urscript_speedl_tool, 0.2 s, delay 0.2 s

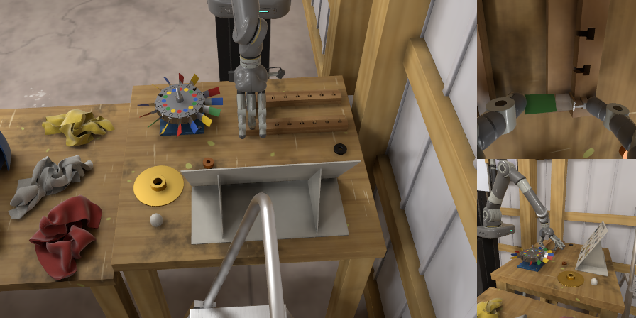R 10 1176 1140, 0 97 -23, 2 -23 -97, 68, tips 0 -47 176, 30 111 168, 0 45 178, -30 112 166. Base. Camera 1217, -2 77 63, 100 3 0

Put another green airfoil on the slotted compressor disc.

speedl(in_tool([0.002, 0.008, -0.028, 0.09, -0.10, -0.03]), a=5)
rq_move(166)
set_thumb([0.000, 0.000, 0.000])
set_index([0.000, -0.022, 0.012])
set_middle([0.000, 0.000, 0.000])
set_ring([0.000, -0.024, 0.015])
set_base([0.000, 0.000, 0.00])
